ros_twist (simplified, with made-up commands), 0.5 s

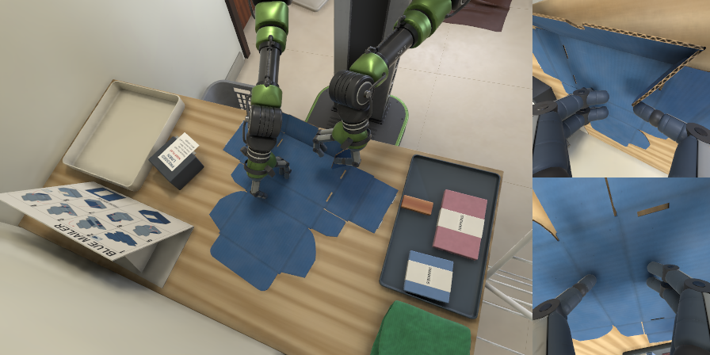R 600 -53 20, 3 17 -98, -96 29 3, 70, tips 0 -44 144, 12 44 145, -12 43 146. L 488 74 73, 28 -41 -87, 13 91 -39, 29, tips 0 23 129, 12 -23 130, -12 -23 130. Base. Camera 856 230 884, -28 -33 -90, -43 88 -19

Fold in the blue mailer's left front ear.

right_twist: {linear: {x: 0.000, y: 0.000, z: 0.000}, angular: {x: 0.00, y: 0.00, z: 0.00}}
right_gripper: {position: 0.068}
right_thumb: {thumb_x: 0.000, thumb_y: 0.000, thumb_z: 0.000}
right_index: {index_x: 0.000, index_y: 0.000, index_z: 0.000}
right_middle: {middle_x: 0.000, middle_y: 0.000, middle_z: 0.000}
left_twist: {linear: {x: 0.012, y: 0.019, z: 0.034}, angular: {x: -0.07, y: -0.03, z: 0.01}}
left_gripper: {position: 0.030}
left_thumb: {thumb_x: 0.000, thumb_y: 0.000, thumb_z: 0.000}
left_index: {index_x: 0.000, index_y: 0.000, index_z: 0.000}
left_middle: {middle_x: 0.000, middle_y: 0.000, middle_z: 0.000}
cmd_vel: {linear: {x: 0.000, y: 0.000}, angular: {z: 0.000}}
